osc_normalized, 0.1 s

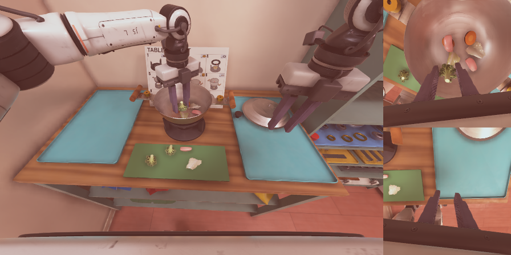R 389 -258 212, 0 0 -100, -21 -98 0, 34. L 530 41 162, -1 1 -100, 61 -79 -1, 40. Base. Head 0 50. Camera 147 -1 493, 64 0 -77, 0 -100 0

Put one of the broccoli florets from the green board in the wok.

[0.000, 0.000, 0.000, 0.000, 0.000, 0.000, 0.46, 0.001, -0.003, -0.061, 0.000, 0.000, 0.000, 0.53, 0.000, 0.000, 0.000, 0.000, 0.000]
